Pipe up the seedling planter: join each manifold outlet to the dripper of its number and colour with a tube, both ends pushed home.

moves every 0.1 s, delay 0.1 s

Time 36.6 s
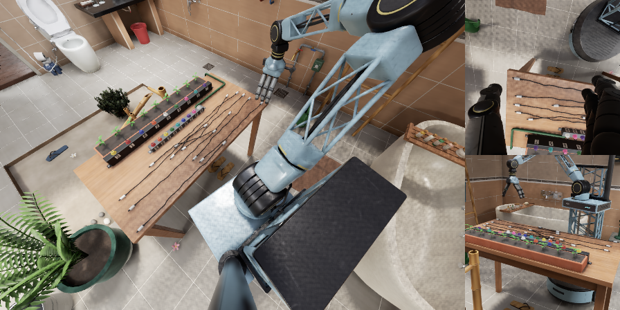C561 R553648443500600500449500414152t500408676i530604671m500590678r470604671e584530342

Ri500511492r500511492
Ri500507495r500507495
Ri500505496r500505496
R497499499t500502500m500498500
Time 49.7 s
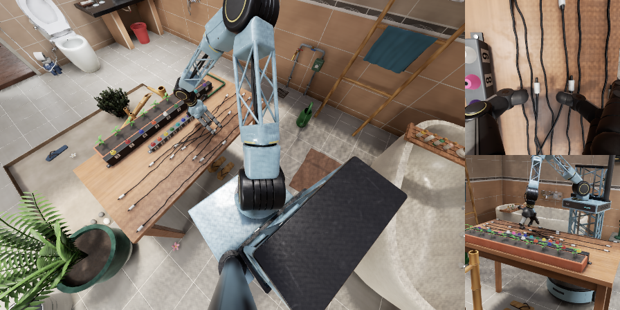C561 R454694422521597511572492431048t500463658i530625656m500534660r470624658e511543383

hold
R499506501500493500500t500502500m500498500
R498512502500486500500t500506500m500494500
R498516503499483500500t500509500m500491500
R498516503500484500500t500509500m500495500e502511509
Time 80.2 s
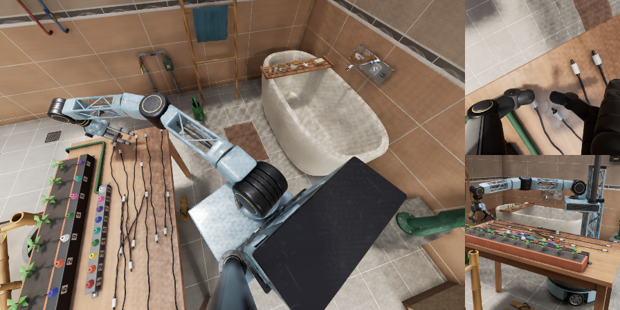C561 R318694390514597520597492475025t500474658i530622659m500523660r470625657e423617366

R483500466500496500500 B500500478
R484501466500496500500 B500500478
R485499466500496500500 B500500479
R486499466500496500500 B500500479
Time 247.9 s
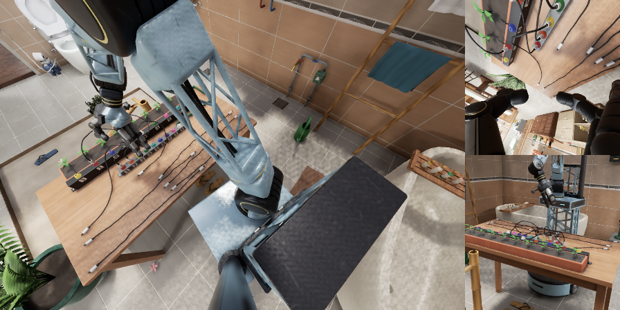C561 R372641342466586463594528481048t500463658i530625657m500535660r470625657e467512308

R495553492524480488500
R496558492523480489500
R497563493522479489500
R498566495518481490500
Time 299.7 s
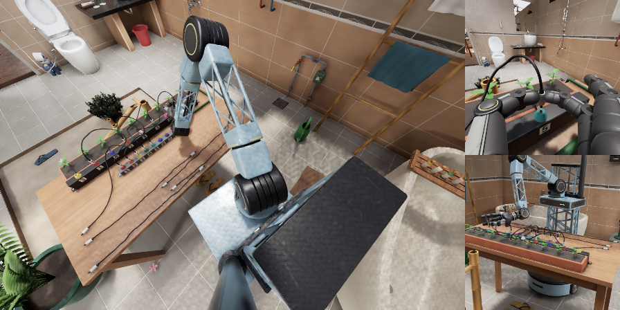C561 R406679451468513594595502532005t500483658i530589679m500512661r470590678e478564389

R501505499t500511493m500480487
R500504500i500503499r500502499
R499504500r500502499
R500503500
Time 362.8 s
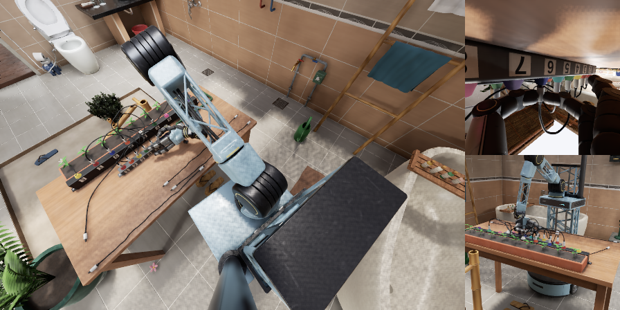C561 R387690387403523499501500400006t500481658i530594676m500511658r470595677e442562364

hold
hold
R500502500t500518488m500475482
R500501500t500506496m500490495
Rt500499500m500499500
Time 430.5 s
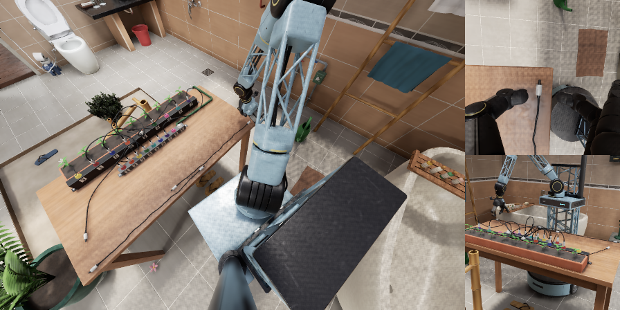C561 R529695429522597511573491432049t500463658i530625657m500535660r470625657e537528367

R497515498t500507500m500492500e507511511
R496522499500502500500t500510500m500490500e504515516
R496524499t500507500m500495500e498515517
R496521499t500505500m500495500
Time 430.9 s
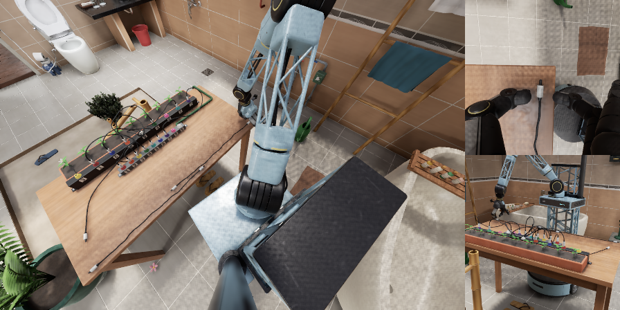C561 R528701429522597510571491431034t500470658i530625657m500527660r470625657e539532371

R498517499t500503500m500497500
R500510499m500497500
Rt500502500
Rt500499500i500499501m500496499r500499501
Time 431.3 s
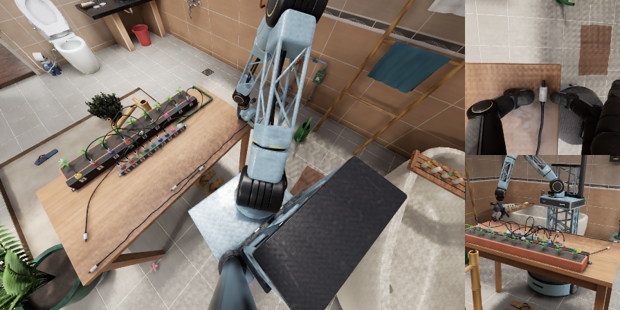C561 R527706429522597511571492431026t500474657i530625657m500523660r470625657e537536376

R501503499t500504498i500496503m500489495r500496504
Rt500509497i500492506m500481491r500493506
Rt500516493i500492506m500475485r500493506
Rt500521490i500492506m500471481r500492506
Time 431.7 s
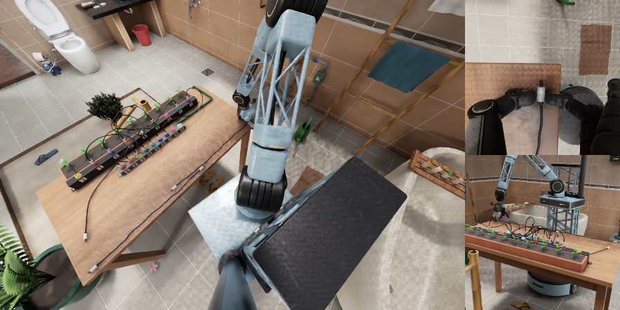C561 R527707428522597511571492430009t500478654i530619661m500511654r470620661e537536376

Rt500520490i500492506m500474483r500492506
Rt500522488i500492505m500472482r500492506
R501500500t500524487i500492505m500470480r500492505
R501497500t500524486i500492505m500469478r500492505
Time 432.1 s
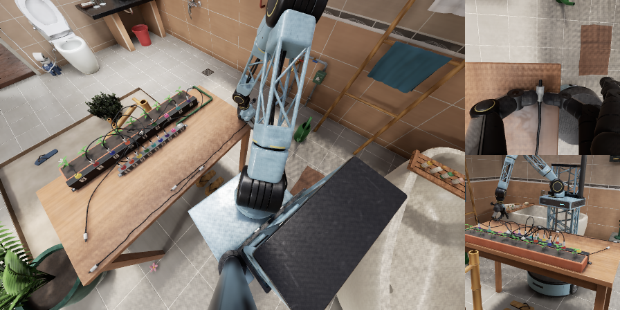C561 R527707428522597511572492431007t500480656i530610668m500510656r470611668e537536376

R501493500t500524485i500492505r500492505
R501489499i500492505m500468474r500492505
R493481498501499500500i500491504m500467473r500492504
R484472496504497500500
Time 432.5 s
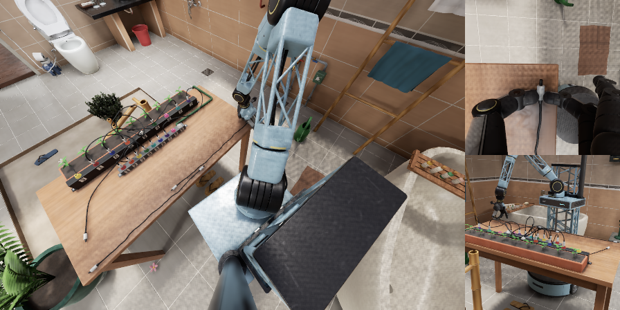C561 R527703428522597511571491431006t500482658i530601673m500511658r470602673e537534374

R475462495508498502500e491470468
R469454493511500507500t500523483i500498501r500497501
R467450492513502511500
R466450492514503514500
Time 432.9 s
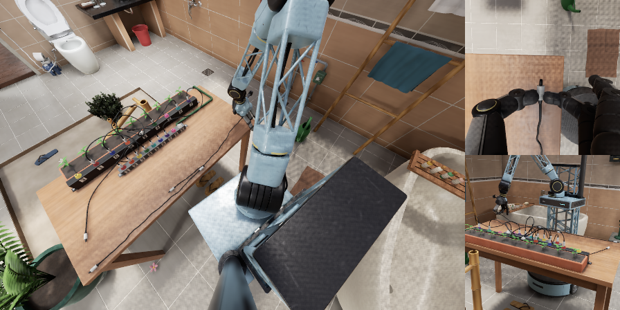C561 R516687426516596523573505431006t500482658i530595676m500511658r470596676e534523361

R463451491514504516500
R460452491513504519500
R454455490511504522500
R449460490509503525500
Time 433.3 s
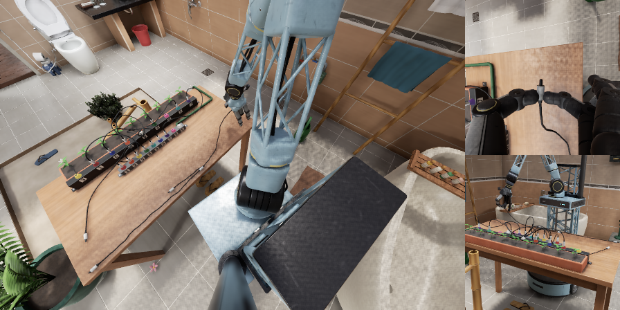C561 R500666423495591542564535431006t500482658i530594676m500511658r470595676e527509337

R448468490506502526500
R450476491502501525500e494494482
R452483492499501524500e497498495
R447489492495500525500e502503508
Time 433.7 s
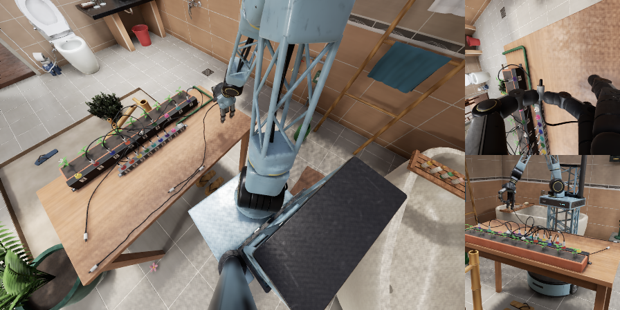C561 R478653419467581548545558432006t500482658i530594676m500511658r470595676e522503322

R441493491492500528500e506507522
R438496491488499530500
R437499491486498531500
R439502491484496529500
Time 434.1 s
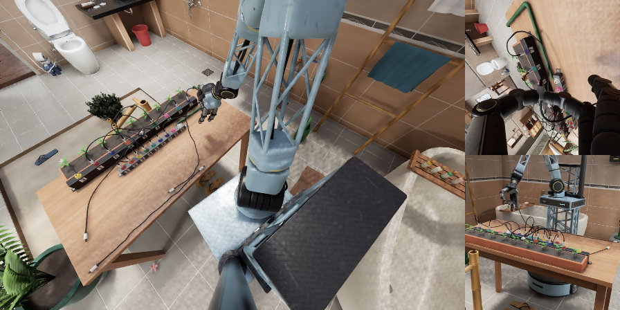C561 R453650415438568539521562424006t500482658i530594676m500511658r470595676e523505329

R443504493483496526500
R446507493482496524500
R449512494482496522500e491535559
R451517494481495520500e473537555
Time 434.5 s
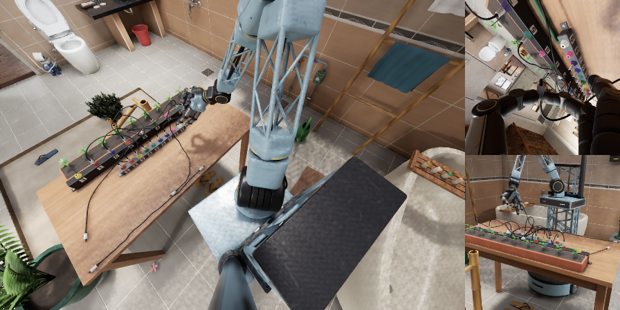C561 R429652411416550521505546411006t500482658i530594676m500511658r470595676e526515350

R455524494481495518500e463541553
R462531495481497516500e460546551
R469537496481498514500e456549547
R476545497484499510500e450549539
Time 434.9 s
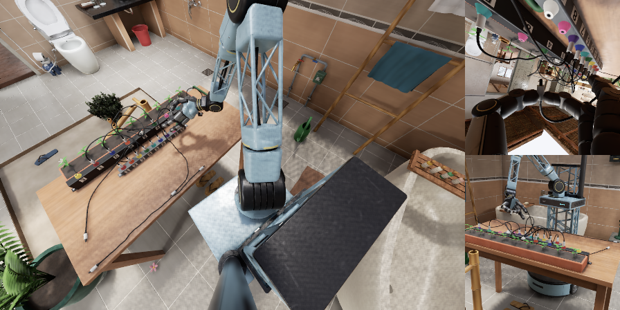C561 R411662408405531505501520402006t500482658i530594676m500511658r470595676e512531372

R482552498487500506500t500526483m500465473e446549531
R490547499490501503500e459543524
R495537499493501501500e479533519
R499521500
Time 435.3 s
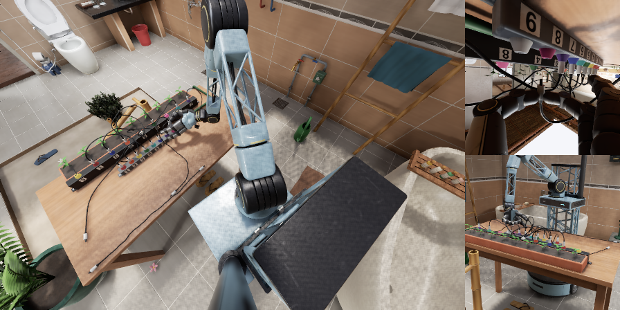C561 R405681407403523499501502400006t500482659i530594676m500511660r470595676e493551385

R500508500499501500500t500527480m500463470
hold
hold
hold
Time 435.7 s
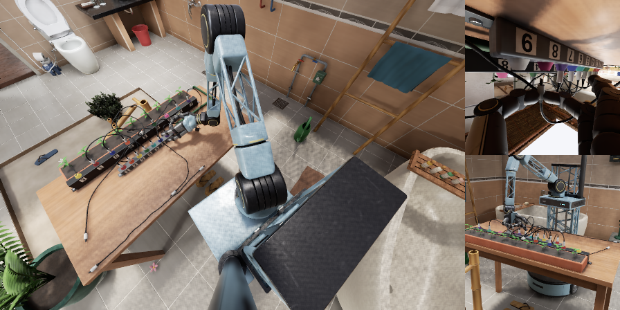C561 R404684407403523500500500400005t500483660i530594676m500511660r470595676e491556389

hold
hold
R499505497
R499510495499500501500
R499510496
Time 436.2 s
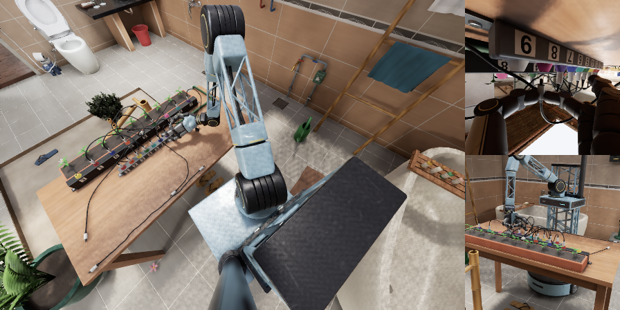C561 R404686407403523500500500400005t500483660i530594676m500511660r470595676e491556389

R500506499
R500503499
R500503499
R500503500
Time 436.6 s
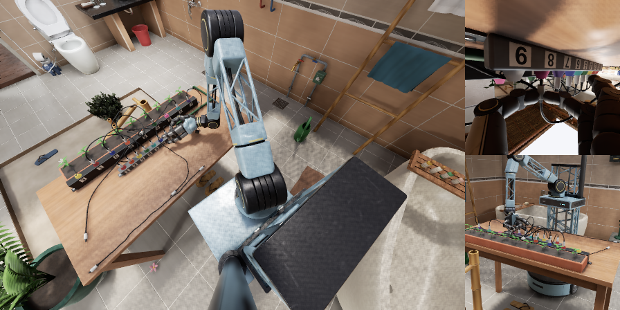C561 R404688406403522500500500400005t500483660i530594676m500511660r470595676e491559391

hold
hold
R500501500
hold
hold
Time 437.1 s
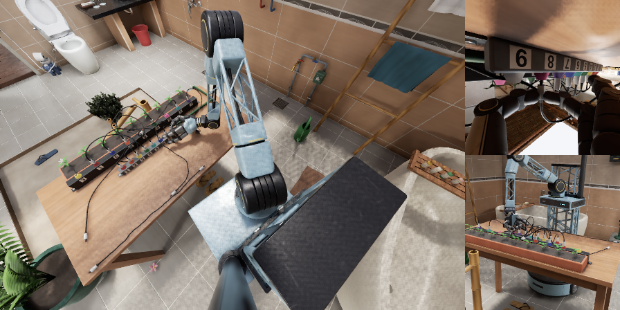C561 R404689406403522500500500400005t500483660i530594676m500511660r470595676e490560391

R500502500
R500503500
R500504500
R499505500
R500505500
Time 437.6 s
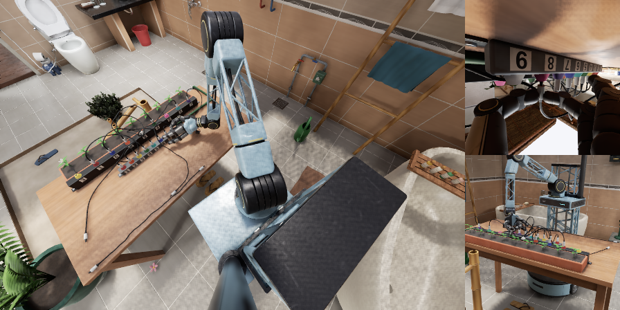C561 R404689406403522500500500400005t500482660i530594676m500511660r470595676e490561392

R500505500
hold
R500504500
hold
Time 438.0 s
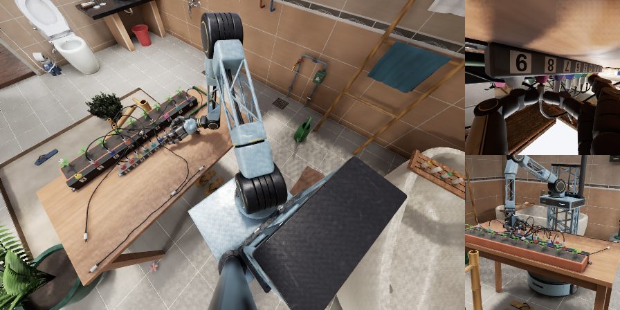C561 R404690406402522500500500400005t500482660i530594676m500511660r470595676e490561392

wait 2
R500502500t500526482i500503499m500466473r500502499
R500501500t500514489i500514493m500482486r500514493
R500500500t500500496i500519489m500502497r500522487
R500499500t500494498i500521487m500510500r500520488
R499496499t500494498i500518487m500512500r500516489
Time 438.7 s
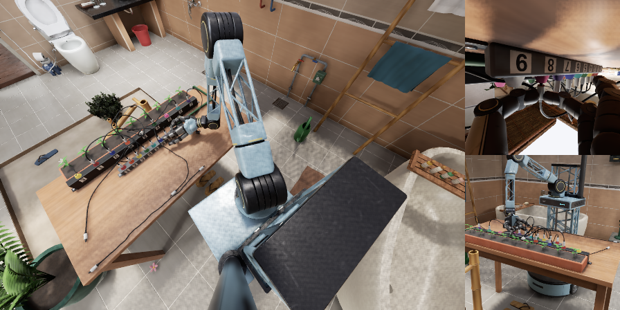C561 R404690406403522500500500400006t500482660i530605671m500511659r470607670e490561392

R498492499t500493500i500512490m500511502r500511491
R496492500i500507494m500504501
R495494500t500497500
R496496500t500499500m500499500r500504496
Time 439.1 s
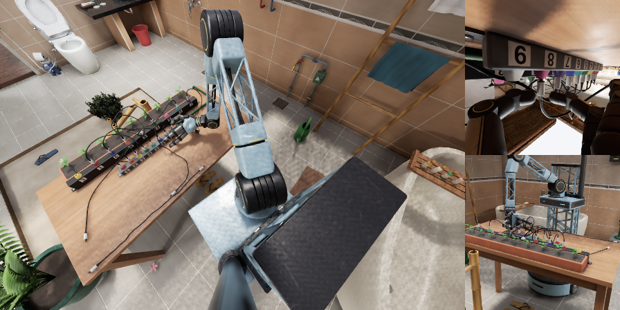C561 R403688406403522500500500400023t500476658i530623658m500522660r470622660e490559391

Rt500501500
hold
Rt500502501
Rm500498500r500503497
R501501501t500505500m500495500
R501501502t500505500m500495500
